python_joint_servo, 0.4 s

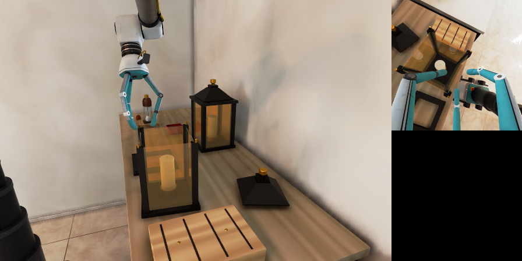R joints 117 19 -123 101 -72 89 85, 429 -111 1028, -7 -42 -91, -97 24 -3, 59, tips 0 -36 199, 31 18 199, -31 18 200. Torso joints 401. Camera 295 -761 1250, 41 84 -35, 90 -44 -1
arm.servo_j([2.050, 0.331, -2.143, 1.761, -1.261, 1.553, 1.479])
arm.gripper.move(0.059)
arm.move_thumb(0.000, -0.036, 0.199)
arm.move_index(0.031, 0.018, 0.199)
arm.move_middle(-0.031, 0.018, 0.200)
torso.move(0.401)

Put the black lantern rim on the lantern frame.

arm.servo_j([2.044, 0.181, -2.076, 1.682, -1.345, 1.455, 1.569])
arm.gripper.move(0.060)
arm.move_middle(-0.031, 0.018, 0.199)
